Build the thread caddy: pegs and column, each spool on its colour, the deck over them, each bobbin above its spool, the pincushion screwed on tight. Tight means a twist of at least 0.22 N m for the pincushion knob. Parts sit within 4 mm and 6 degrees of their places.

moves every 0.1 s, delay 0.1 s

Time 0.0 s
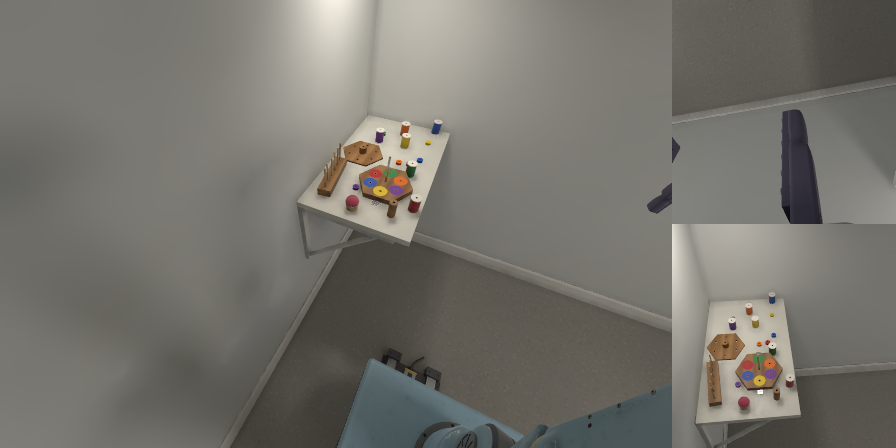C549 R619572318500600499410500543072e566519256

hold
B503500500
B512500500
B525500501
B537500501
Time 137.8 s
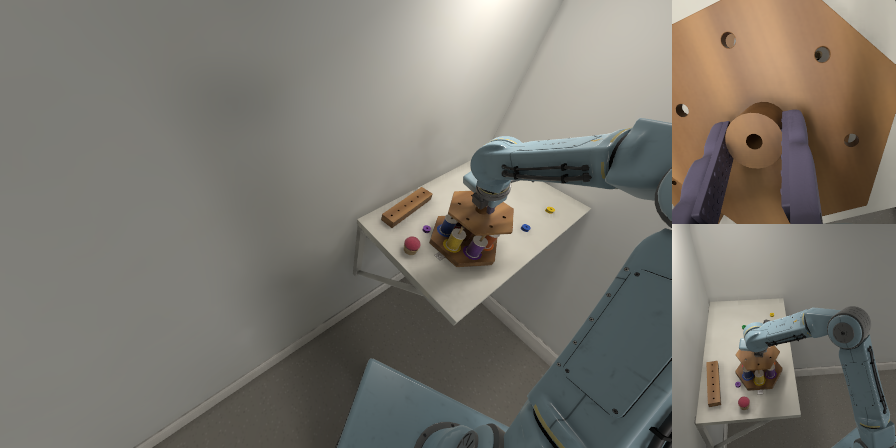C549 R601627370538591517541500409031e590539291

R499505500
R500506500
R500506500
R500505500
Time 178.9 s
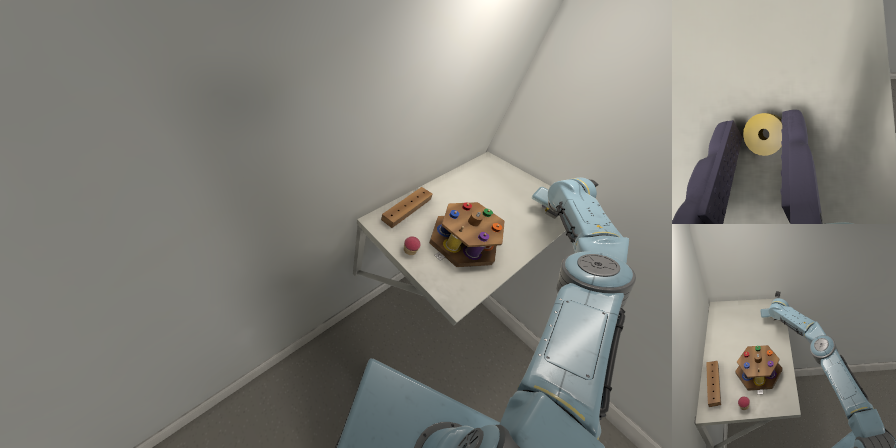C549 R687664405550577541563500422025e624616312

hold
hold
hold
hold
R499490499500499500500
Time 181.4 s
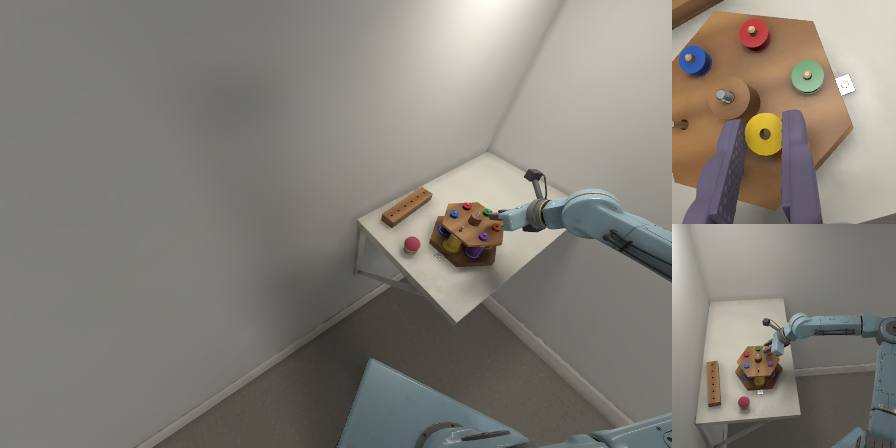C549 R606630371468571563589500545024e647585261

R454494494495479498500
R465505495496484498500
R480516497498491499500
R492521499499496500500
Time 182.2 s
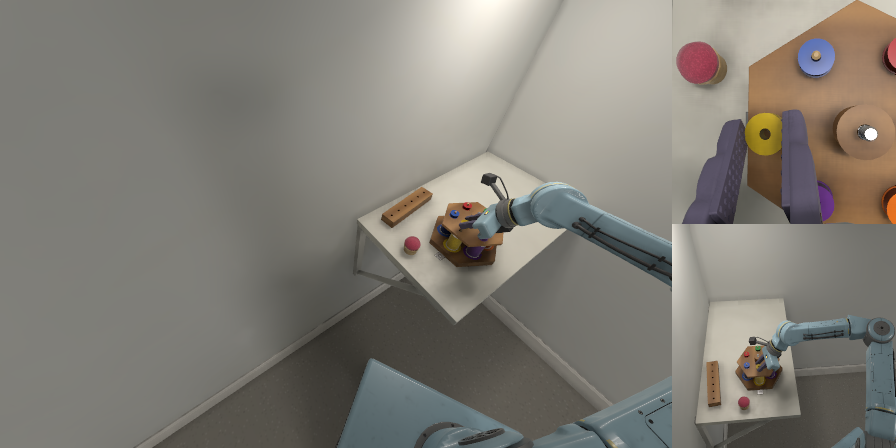C549 R588635368454576546572502569024e645589271

hold
R500500500
hold
R500502501500500499500
R499506502501501499500
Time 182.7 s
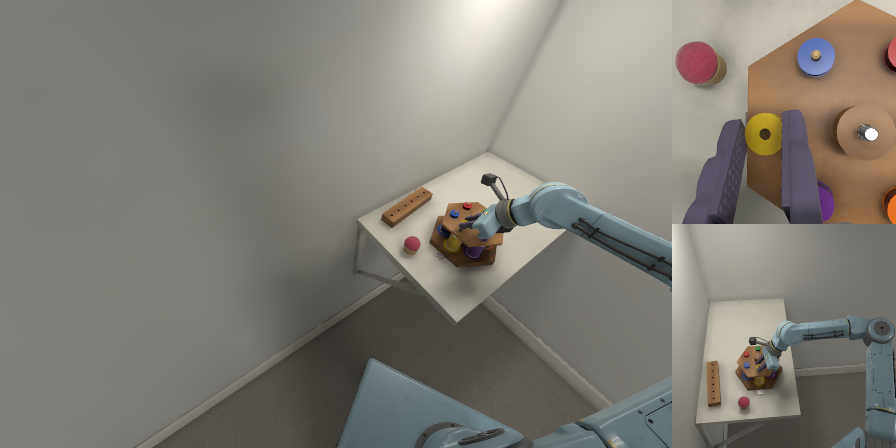C549 R588635368454576546572501569024e645589271

R499508501
R500509500
R501510500e502509502
R500510500e502509502
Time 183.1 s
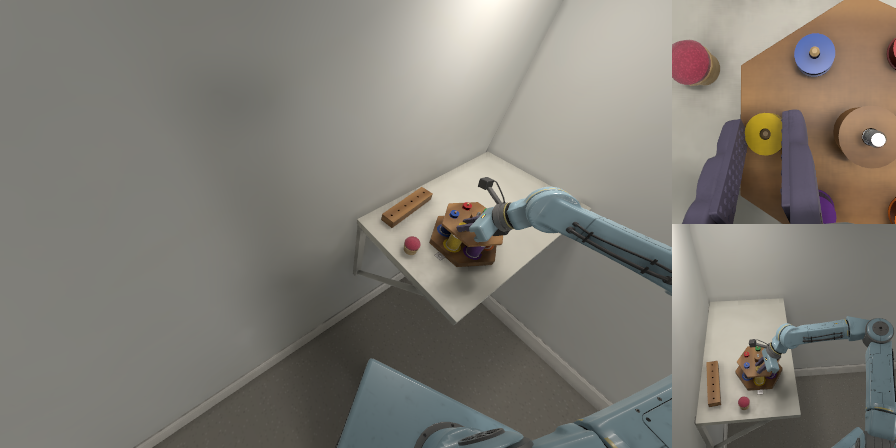C549 R587639369455576547573500569024e645592272

hold
hold
R500500500
hold
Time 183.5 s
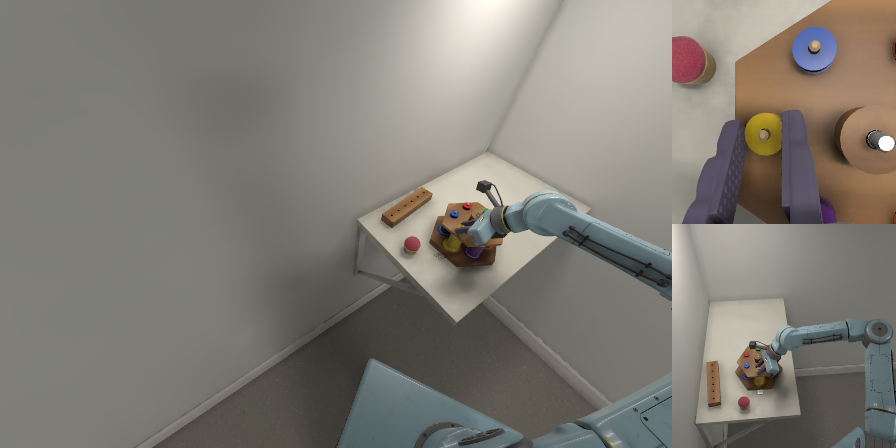C549 R587641369455576547573500569024e646593272

R500501500500500500510
R500501500500500500507
R500500500
hold
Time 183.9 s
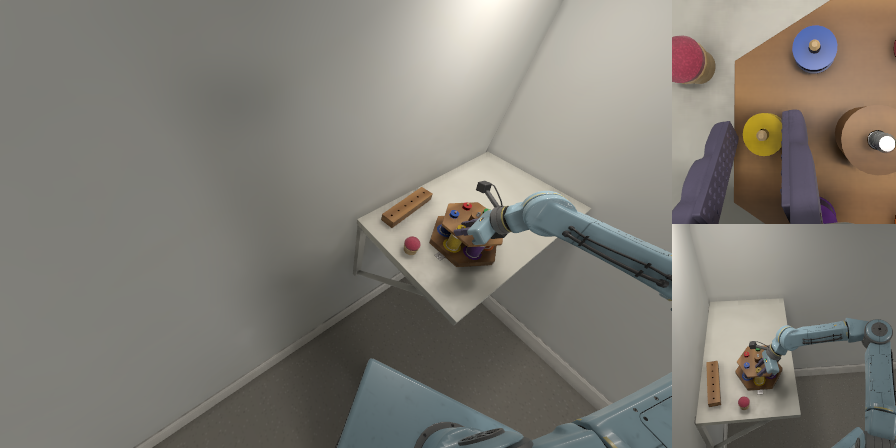C549 R587641369455576547573500569031e646593272

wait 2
R500490501499499500500
R498481501499498499530
R491484501497494496500
R484493501493489492500
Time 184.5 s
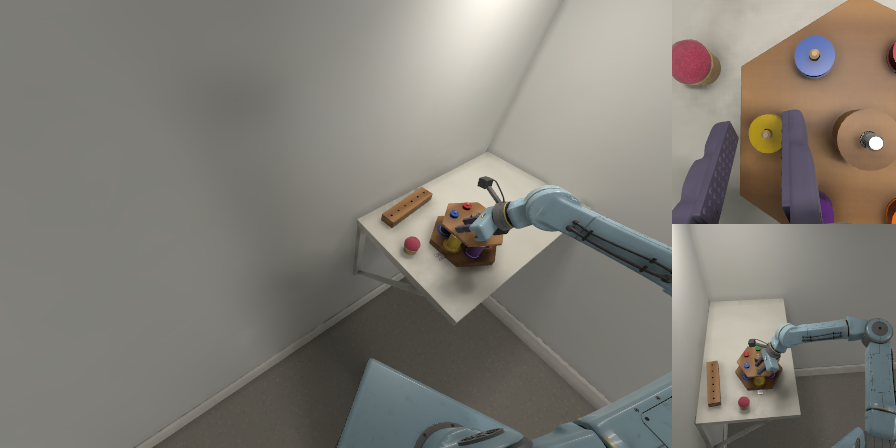C549 R587636369455577545571500570036e644589274

R475498502490483488500
R469499502489479485500
R466503503490477482500
R467508503491477481500e463485544
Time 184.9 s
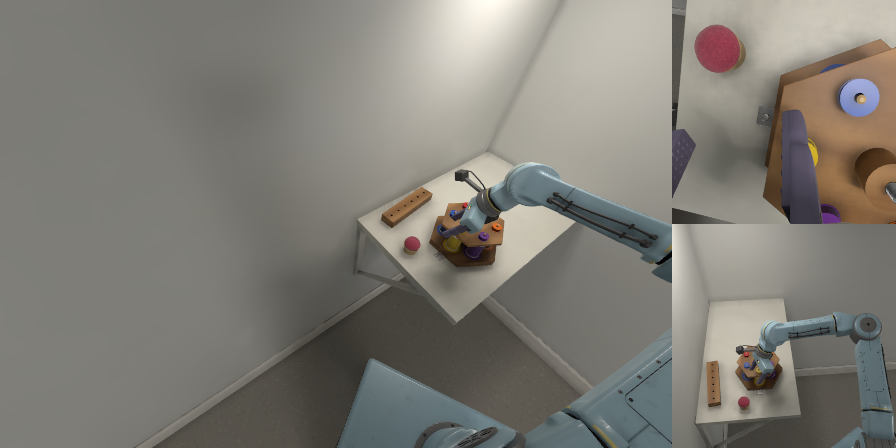C549 R577635370461589524553500585061e636582286

R468513503492477480500e461489543
R468517504494477480500e459491541
R472518504496480482500e463495535
R478517503498483485500e469500528
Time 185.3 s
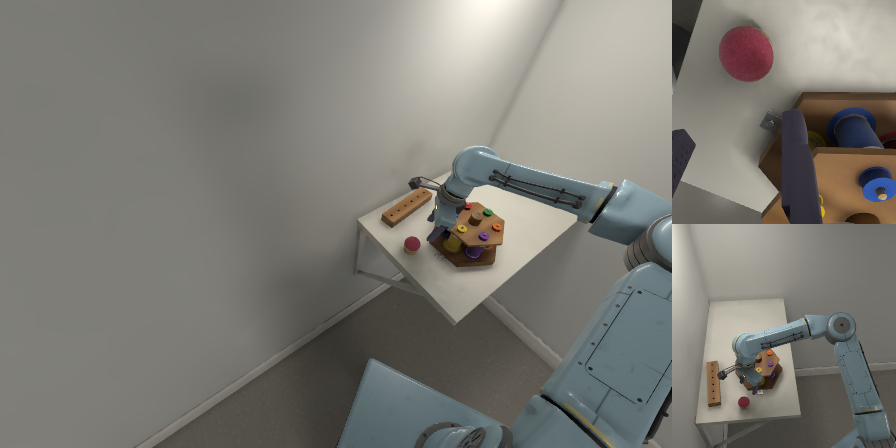C549 R562641371487599502516500599061e615576308

R485520502499489490500e480504519
R492521501500495495500e491509512
R498514500500498498500
hold
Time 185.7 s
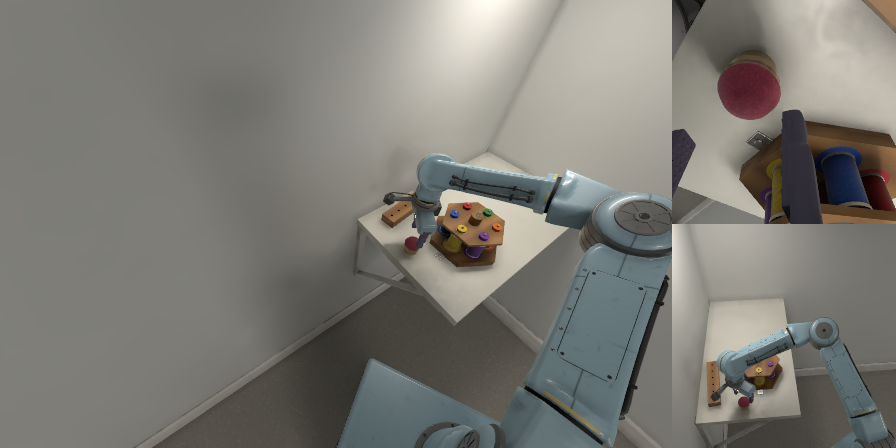C549 R556648372500600500503500600061e610578314

hold
hold
R499509500
R499518500
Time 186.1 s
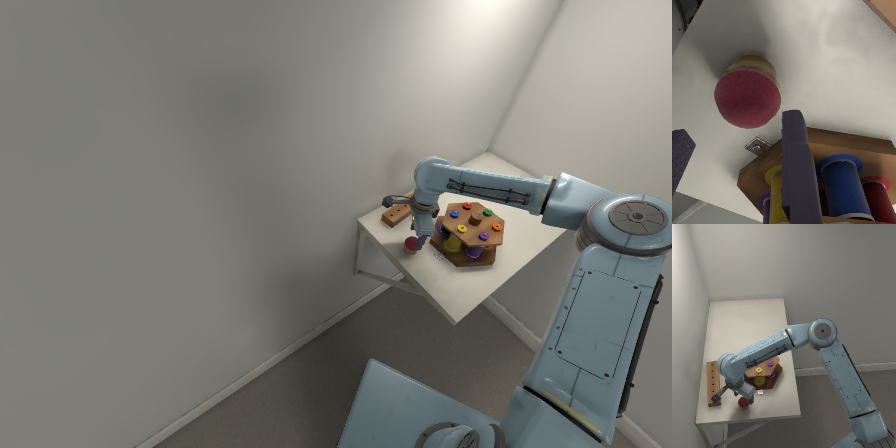C549 R556650372500600500502500600061e610579314

R499523500
R500523499e504516505
R500520499e504515504
R500515499e503510502
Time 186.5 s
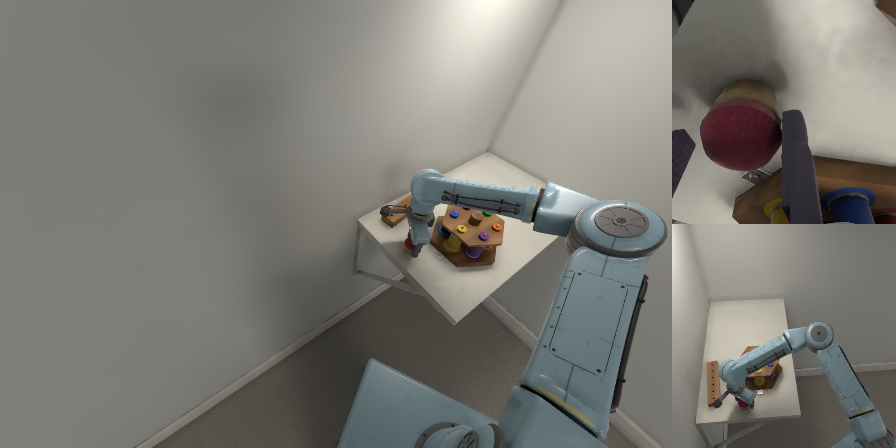C549 R556660372500600500502500600061e610585316

R499508498
hold
R501500500
R501500500500500500460
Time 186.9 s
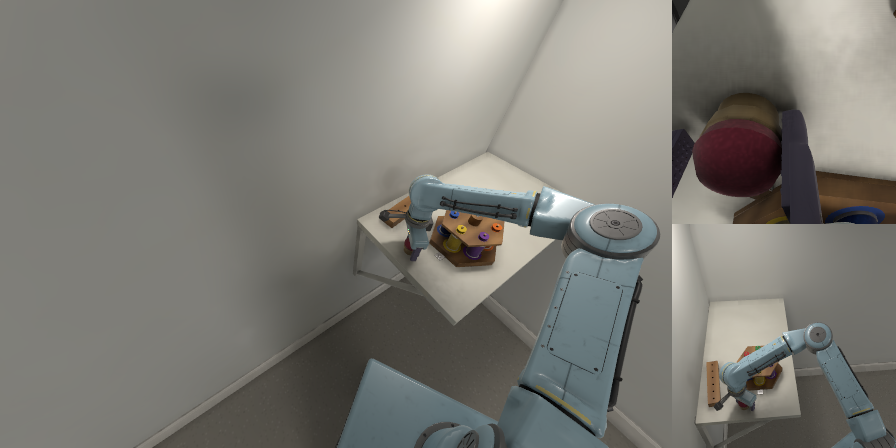C549 R556663371500600500502500600061e611588317

R500500500500500500460
R500500500500500500460
R500500500500500500460
R500500500500500500490
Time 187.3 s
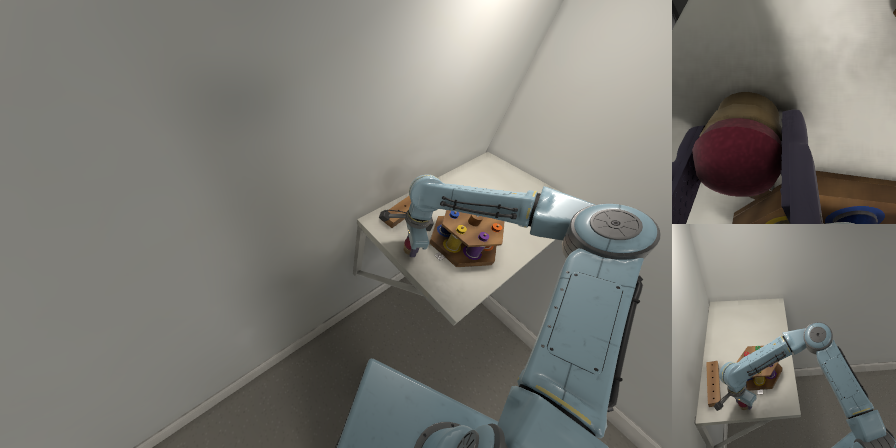C549 R556663371500600500502500600047e611588317

R500500500500500500490
R500500500500500500490
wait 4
R500487500
R500472500
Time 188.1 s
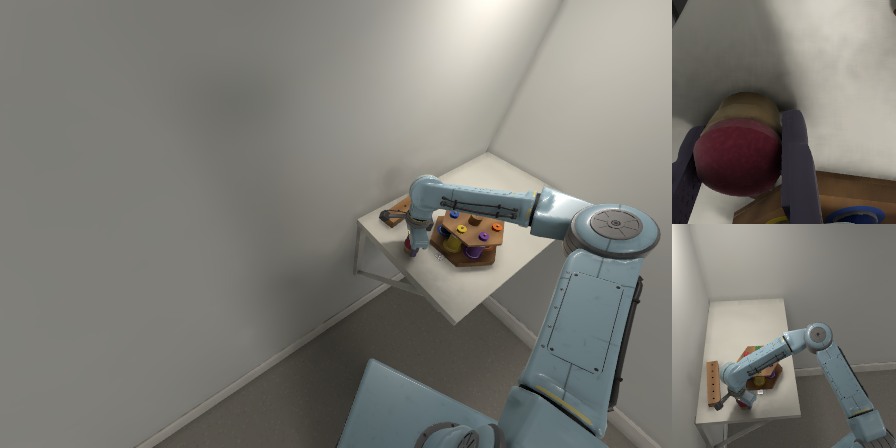C549 R556661371500600500502500600046e611586316

R504460501500497500500e500477489
R510454502500493500500e503479486
R523454503500484500500e510484483
R534456504500475500500e516492482
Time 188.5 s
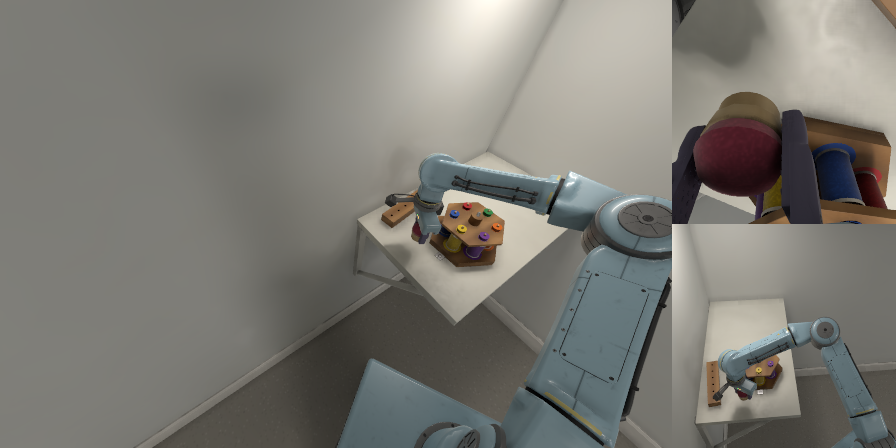C549 R561642372500600500489500599046e613577311

R542462506500470500500e519500483
R544468506500468500500e518506486
R544476506500468500500e517511490
R544483506500469499500e516514492
